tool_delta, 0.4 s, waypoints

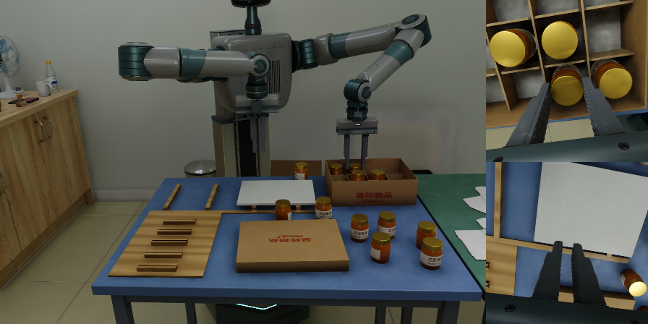R 28 417 1251, -1 100 0, 100 1 -7, 14. L 361 531 1353, 0 100 1, -100 0 7, 43. Base. Camera 603, -2 35 94, 100 5 0

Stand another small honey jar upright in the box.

R500500500 L500500500500500500515 B500500500
